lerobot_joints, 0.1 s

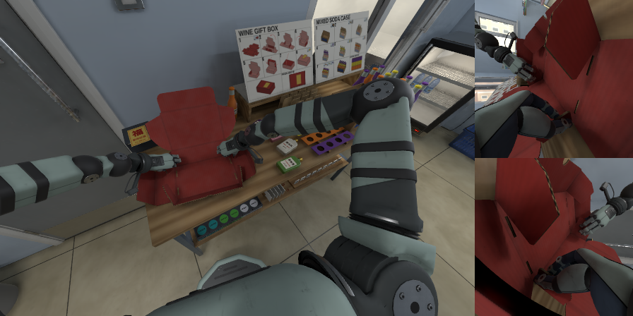R joints 123 31 39 107 14 2 -114, 555 -112 849, 53 -16 -84, 8 99 -14, 10, tips 28 28 106, 19 39 100, 3 63 105, -10 63 102. L joints 122 39 34 105 3 -8 -122, 554 134 847, 52 0 -85, 0 100 0, 10, tips 24 -29 105, 16 -39 100, 4 -63 105, -10 -63 102. Torso joints 641. Base. Camera 127 -21 1367, 59 -17 -79, -28 -96 0
{"right_j1.pos": 122.9, "right_j2.pos": 31.4, "right_j3.pos": 38.7, "right_j4.pos": 106.9, "right_j5.pos": 14.4, "right_j6.pos": 1.8, "right_j7.pos": -114.2, "right_grip.pos": 13, "right_thumb_x.pos": 28.1, "right_thumb_y.pos": 28.5, "right_thumb_z.pos": 105.8, "right_index_x.pos": 18.9, "right_index_y.pos": 39.3, "right_index_z.pos": 99.5, "right_middle_x.pos": 3.3, "right_middle_y.pos": 63.0, "right_middle_z.pos": 104.9, "right_ring_x.pos": -10.2, "right_ring_y.pos": 63.1, "right_ring_z.pos": 102.2, "left_j1.pos": 121.9, "left_j2.pos": 38.8, "left_j3.pos": 34.0, "left_j4.pos": 104.7, "left_j5.pos": 3.2, "left_j6.pos": -7.6, "left_j7.pos": -121.7, "left_grip.pos": 12, "left_thumb_x.pos": 23.9, "left_thumb_y.pos": -28.7, "left_thumb_z.pos": 105.3, "left_index_x.pos": 16.1, "left_index_y.pos": -39.5, "left_index_z.pos": 100.3, "left_middle_x.pos": 3.6, "left_middle_y.pos": -62.5, "left_middle_z.pos": 105.4, "left_ring_x.pos": -10.1, "left_ring_y.pos": -62.7, "left_ring_z.pos": 101.9, "t1.pos": 640.5, "forward.pos": 0.0, "left.pos": 0.0, "turn_left.pos": 0.0}

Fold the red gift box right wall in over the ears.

{"right_j1.pos": 122.5, "right_j2.pos": 30.7, "right_j3.pos": 38.8, "right_j4.pos": 104.8, "right_j5.pos": 14.3, "right_j6.pos": 0.5, "right_j7.pos": -114.2, "right_grip.pos": 0, "right_thumb_x.pos": 27.6, "right_thumb_y.pos": 37.2, "right_thumb_z.pos": 103.8, "right_index_x.pos": 16.4, "right_index_y.pos": 31.4, "right_index_z.pos": 94.4, "right_middle_x.pos": 3.3, "right_middle_y.pos": 63.0, "right_middle_z.pos": 104.9, "right_ring_x.pos": -10.3, "right_ring_y.pos": 62.9, "right_ring_z.pos": 102.2, "left_j1.pos": 121.2, "left_j2.pos": 37.9, "left_j3.pos": 34.4, "left_j4.pos": 102.6, "left_j5.pos": 3.0, "left_j6.pos": -8.5, "left_j7.pos": -121.3, "left_grip.pos": 0, "left_thumb_x.pos": 23.5, "left_thumb_y.pos": -41.4, "left_thumb_z.pos": 101.5, "left_index_x.pos": 16.7, "left_index_y.pos": -29.3, "left_index_z.pos": 93.5, "left_middle_x.pos": 3.6, "left_middle_y.pos": -62.5, "left_middle_z.pos": 105.5, "left_ring_x.pos": -10.1, "left_ring_y.pos": -62.8, "left_ring_z.pos": 102.0, "t1.pos": 640.6, "forward.pos": 0.1, "left.pos": 0.1, "turn_left.pos": 0.0}
